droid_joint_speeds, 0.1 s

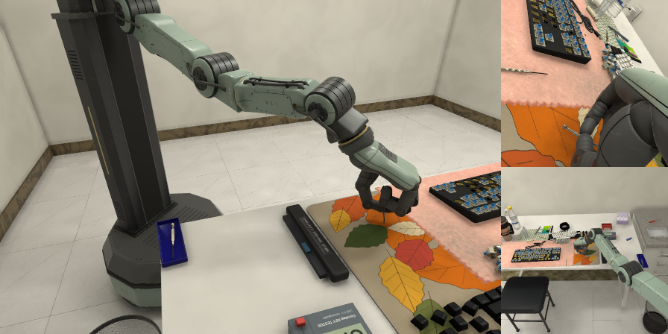R joints 18 65 32 16 -62 -30, 900 -193 22, 3 -4 -100, 99 15 3, 0, tips 22 45 128, 25 63 130, 8 53 80, -13 49 71. Torso joints 412. Camera 935 -765 432, -45 74 -49, 86 50 -4

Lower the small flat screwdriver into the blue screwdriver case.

[0.00, -0.02, 0.06, -0.01, -0.04, 0.01, 1.00, 0.000, 0.000, 0.000, 0.000, 0.000, 0.000, 0.000, 0.000, 0.000, 0.000, 0.000, 0.000, 0.000]
